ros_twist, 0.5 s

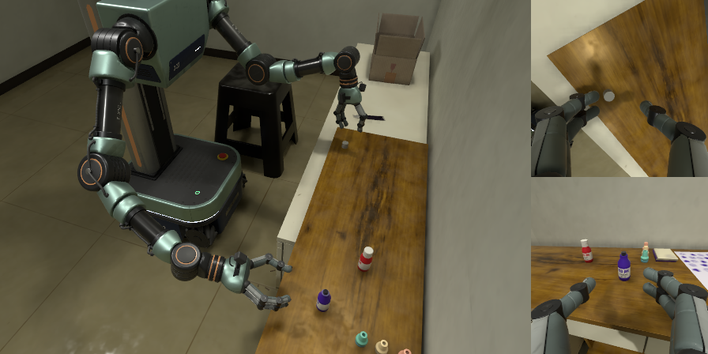R 625 -526 496, 95 21 -21, 22 -98 0, 66, tips 0 -42 146, 12 41 146, -12 41 146. L 666 139 521, 23 -12 -97, 82 -51 26, 56, tips 0 37 145, 12 -36 147, -12 -36 147. Camera 734 -951 1240, -25 69 -68, 94 34 0

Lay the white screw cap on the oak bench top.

right_twist: {linear: {x: -0.047, y: -0.002, z: 0.053}, angular: {x: -0.01, y: 0.00, z: 0.13}}
right_gripper: {position: 0.066}
right_thumb: {thumb_x: 0.000, thumb_y: 0.000, thumb_z: 0.000}
right_index: {index_x: 0.000, index_y: 0.000, index_z: 0.000}
right_middle: {middle_x: 0.000, middle_y: 0.000, middle_z: 0.000}
left_twist: {linear: {x: -0.023, y: 0.032, z: 0.069}, angular: {x: -0.07, y: -0.49, z: -0.23}}
left_gripper: {position: 0.056}
left_thumb: {thumb_x: 0.000, thumb_y: 0.000, thumb_z: 0.000}
left_index: {index_x: 0.000, index_y: 0.000, index_z: 0.000}
left_middle: {middle_x: 0.000, middle_y: 0.000, middle_z: 0.000}
